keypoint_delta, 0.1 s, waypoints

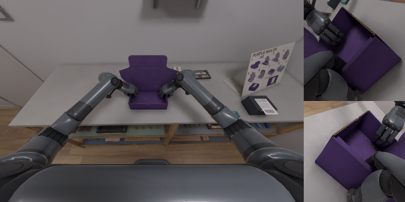R 105 586 442, 3 100 8, -100 3 -3, 6, tips 17 43 122, 25 65 124, 6 66 124, -14 65 120. L -144 578 450, -1 97 24, -100 -1 -2, 6, tips 17 -38 123, 25 -59 124, 6 -61 124, -14 -61 120. Base. Head 0 55. Camera 1406, 0 82 57, 100 0 0

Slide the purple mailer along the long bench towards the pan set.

R501502498494500501506500501t501504499i501498500m500498499r500499499 L501500499505499500494499499t501492498i499505498m500502499r500501500 B520500500 E502498
